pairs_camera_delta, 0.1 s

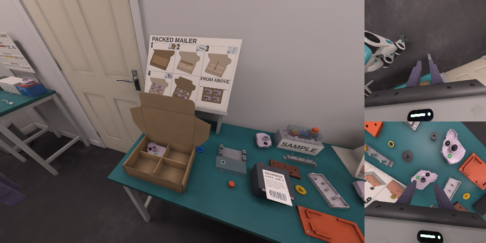R 727 218 444, 0 77 63, -99 10 -13, 58. L -398 171 306, 1 77 64, -81 -37 45, 25. Base. Head 0 39. Camera 563, 0 -77 -64

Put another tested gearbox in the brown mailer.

R: position x=+4 y=+17 z=+14 rotation rx=+0.0 ry=+3.5 rz=+2.9 | L: position x=+0 y=+0 z=+0 | base forward=+0 left=+0 turn_left=+0.0
